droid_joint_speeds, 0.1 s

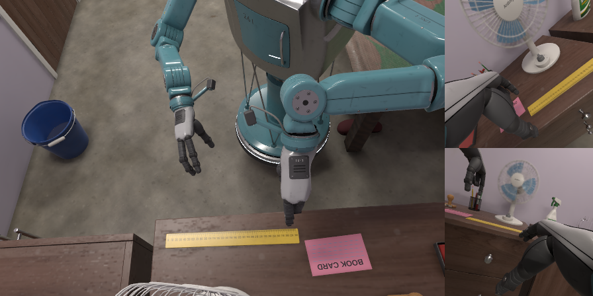R joints 56 12 -56 99 -152 41 -136, 559 127 212, 10 64 -76, 80 40 44, 96, tips 15 -12 123, 21 106 124, 4 107 125. L joints 140 67 -117 116 -114 87 -86, 549 381 326, 4 -4 -100, -70 -71 0, 53, tips 15 0 125, 15 -93 126, 6 -43 74. Torso joints 156. Camera 748 478 930, -29 -40 -87, -68 72 -11

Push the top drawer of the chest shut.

[0.00, 0.00, 0.00, 0.00, 0.00, 0.00, 0.00, 0.00, 0.000, 0.000, 0.000, 0.000, 0.000, 0.000, 0.000, 0.000, 0.000, 0.03, 0.02, 0.01, 0.03, 0.02, 0.03, -0.01, 0.44, 0.000, 0.000, 0.000, 0.000, 0.000, 0.000, 0.000, 0.000, 0.000, 0.000]
